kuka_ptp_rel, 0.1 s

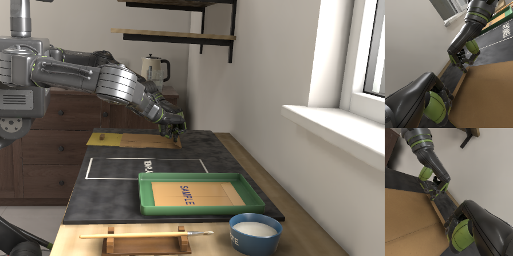R joints 88 39 -109 110 19 -40 80, 539 -51 36, 31 17 -93, 80 47 36, 0, tips 21 44 80, 17 49 125, 6 43 74, -10 40 67, -22 39 60. L joints 86 41 -104 95 72 -17 14, 557 52 37, 21 -27 -94, -58 74 -34, 0, tips 21 -44 80, 17 -48 125, 6 -44 74, -10 -40 66, -22 -39 60. Torso joints 316. Base. Camera 217 -1454 413, 26 94 -22, 97 -25 6

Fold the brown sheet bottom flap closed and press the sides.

R: SET_index({index_x -0.1, index_y -1.0, index_z 0.0})
L: PTP_REL {A1 -0.72, A2 0.03, A3 0.19, A4 0.00, A5 -1.10, A6 0.18, A7 0.56}
